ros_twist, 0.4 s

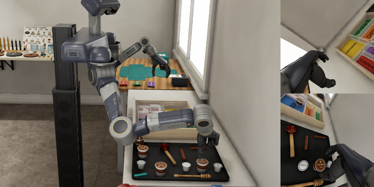R 516 -370 876, 0 0 -100, 50 86 0, 61, tips 15 9 124, 24 85 125, 6 85 125, -10 40 66, -21 39 60. L 397 420 983, 0 0 -100, -97 26 0, 70, tips 15 -4 124, 24 -89 126, 6 -89 125, -10 -40 66, -21 -39 60. Base. Camera 211 -1525 1531, 3 94 -33, 100 -2 2

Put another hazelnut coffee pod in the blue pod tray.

right_twist: {linear: {x: 0.000, y: -0.001, z: -0.042}, angular: {x: 0.00, y: 0.00, z: 0.00}}
right_gripper: {position: 0.062}
right_thumb: {thumb_x: 0.000, thumb_y: 0.000, thumb_z: 0.000}
right_index: {index_x: 0.000, index_y: 0.000, index_z: 0.000}
right_middle: {middle_x: 0.000, middle_y: 0.000, middle_z: 0.000}
right_ring: {ring_x: 0.000, ring_y: 0.000, ring_z: 0.000}
right_little: {little_x: 0.000, little_y: 0.000, little_z: 0.000}
left_twist: {linear: {x: 0.000, y: 0.000, z: 0.000}, angular: {x: 0.00, y: 0.00, z: 0.00}}
left_gripper: {position: 0.071}
left_thumb: {thumb_x: 0.000, thumb_y: 0.000, thumb_z: 0.000}
left_index: {index_x: 0.000, index_y: 0.000, index_z: 0.000}
left_middle: {middle_x: 0.000, middle_y: 0.000, middle_z: 0.000}
left_ring: {ring_x: 0.000, ring_y: 0.000, ring_z: 0.000}
left_little: {little_x: 0.000, little_y: 0.000, little_z: 0.000}
cmd_vel: {linear: {x: 0.000, y: 0.000}, angular: {z: 0.000}}
